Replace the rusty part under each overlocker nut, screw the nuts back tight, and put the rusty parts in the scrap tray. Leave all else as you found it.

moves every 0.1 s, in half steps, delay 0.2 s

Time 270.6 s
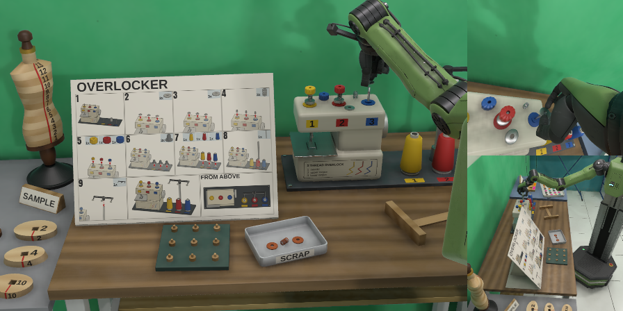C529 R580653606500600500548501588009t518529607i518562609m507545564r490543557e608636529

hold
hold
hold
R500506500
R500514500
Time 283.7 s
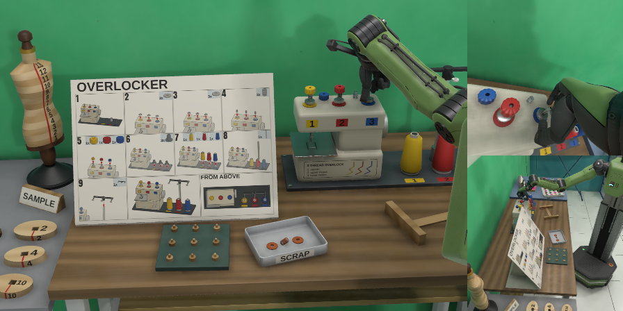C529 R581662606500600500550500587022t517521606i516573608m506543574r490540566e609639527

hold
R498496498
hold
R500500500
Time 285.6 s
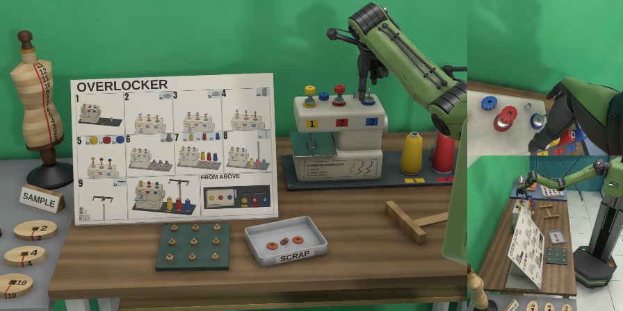C529 R579656608500600500544500590059t515496624i515597625m506543574r490540566e606636529

R485506515t500514500i500488500
R496504506t500512500i500488500
R500502502500500500500t500510500i500488500
Rt500509500i500489500
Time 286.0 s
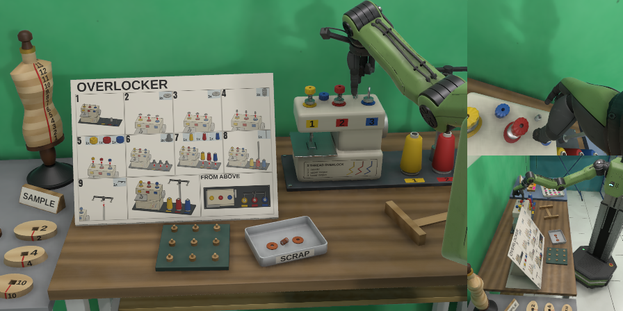C529 R573657614500600500531500595036t515512625i515582625m506543574r490540566e602633530

Rt500507500i500495500
Rt500502500i500496500
hold
Rt501504499i501493499m500500498r500500499
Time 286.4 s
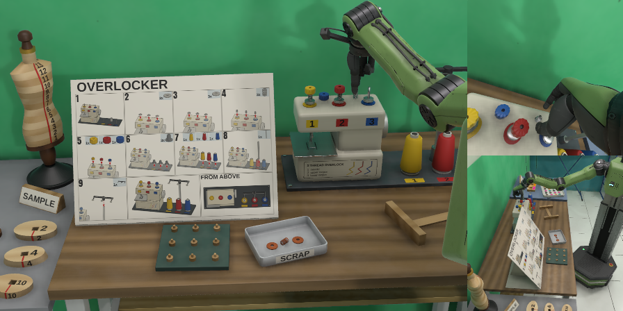C529 R573657614500600500531500595018t515524625i515570626m506543574r490540566e601632530

Rt500502500i500499500m499500500r500500501
Rt500504499i500496499r500500499
R500506498t500500501i499502500m500500501r500500501
R500514498
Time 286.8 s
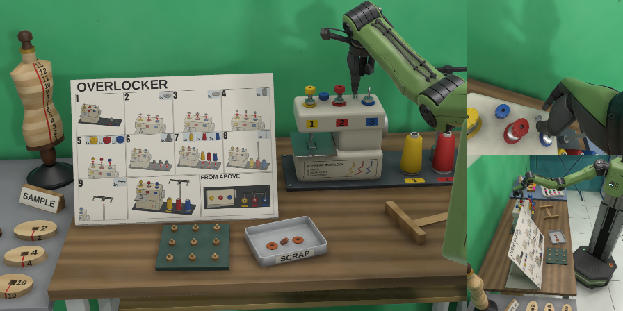C529 R573657614500600500531500595013t515526624i516565625m506543573r490540566e601632530

R500520498t500499500
R500520500
R498516500
R498510500
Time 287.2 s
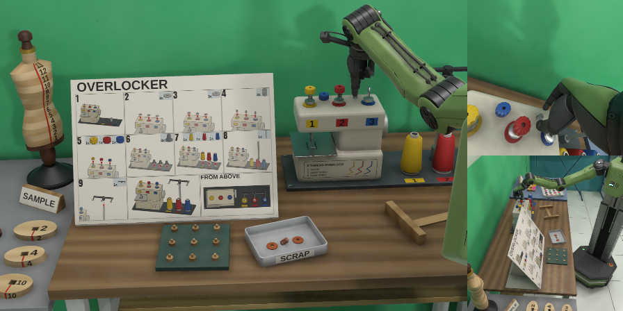C529 R574659614500600500531500595014t515526625i515567625m506543574r490540566e602634529

hold
hold
hold
Rt500504500i500496500
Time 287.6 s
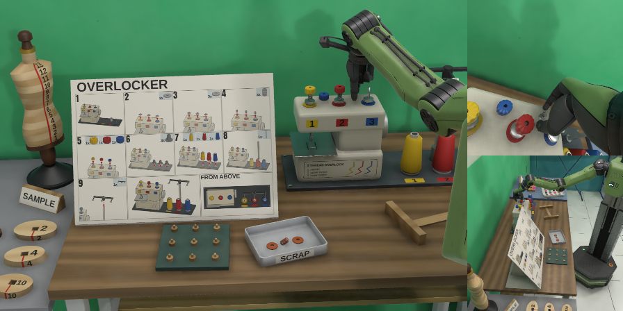C529 R573662614500600500531500595014t515526624i515567625m506543574r490540566e602634529

R500500500
Rt500504500
Rt500504500i501496500
Ri501496500
Rt500503500
Rt500503500i500496500
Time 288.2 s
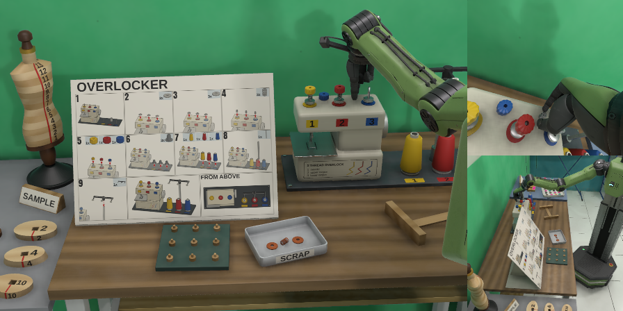C529 R573662614500600500531500595007t515531624i515563625m506543574r490540566e602634529

Rt500503500i500496500
Rt500503500i500496500
Rt499500500i500499500
Rt500505498i501496498m500500499r500500498
